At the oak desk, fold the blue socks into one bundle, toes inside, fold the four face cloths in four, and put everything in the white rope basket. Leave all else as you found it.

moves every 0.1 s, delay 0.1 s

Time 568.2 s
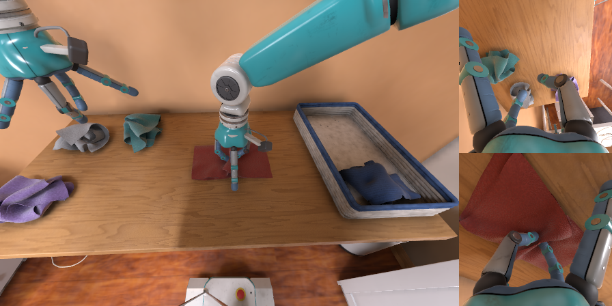C548 R501587321500600500400500498001t500497620i599500606m500511622r402500607e553492293 L429545314500600500550500413030t500513623i598500607m500470623r401500606e387441283 E500548

hold
R501497499
R501493499
R501488499
R500484499
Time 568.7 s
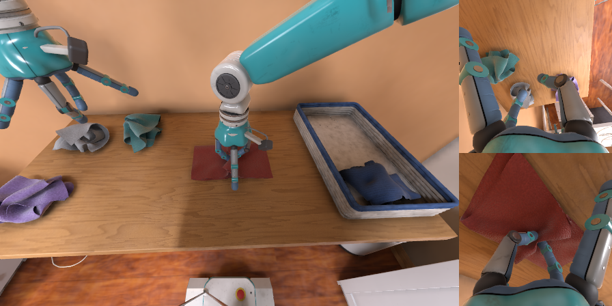C548 R501585321500600500400500498001t500496621i599500606m500510623r402500607e554490294 L429545314500600500550500413030t500513623i598500607m500470623r401500606e387441282 E500548

R500482499
R500480499
R500479499
R500479499
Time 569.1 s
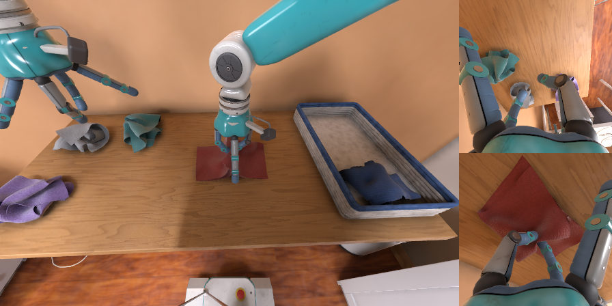C548 R501578321500600500400500498001t500496621i599500606m500510623r402500607e556485295 L429545314500600500550500413030t500513623i598500607m500470623r401500606e387441283 E500548

R501479499
R500480499
R500479499
R501479499e504483503
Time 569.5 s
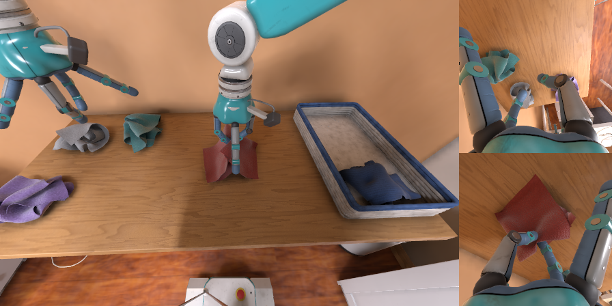C548 R501570321500600500400500498001t500496621i599500606m500510623r402500607e558479297 L429545313500600500550500413030t500513623i598500607m500470623r401500606e387441283 E500548

R501479499
R501480499
R501479499
R501479499
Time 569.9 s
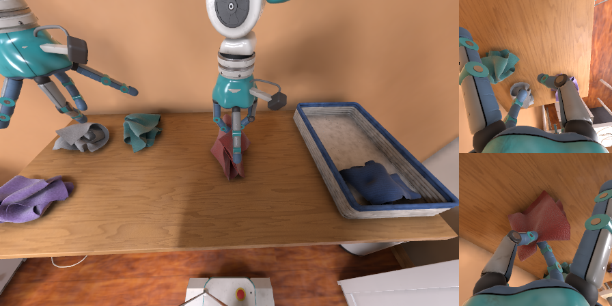C548 R502561321500600500400500498001t500496621i599500606m500510623r402500607e560473298 L429545313500600500550500413030t500513623i598500607m500470623r401500606e387441282 E500548

R501482498
R501484499
R501487499
R501490499
